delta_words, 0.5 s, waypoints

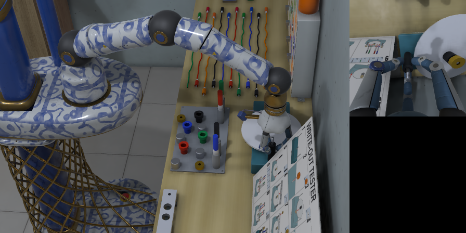R 198 1205 1137, -1 100 1, 64 0 77, 21, tips 0 -18 146, 15 9 147, -16 10 146. Base. Camera 1302, -5 68 73, 100 7 0

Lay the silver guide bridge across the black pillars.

R right 0 open 12t500495500i506503500m495502500
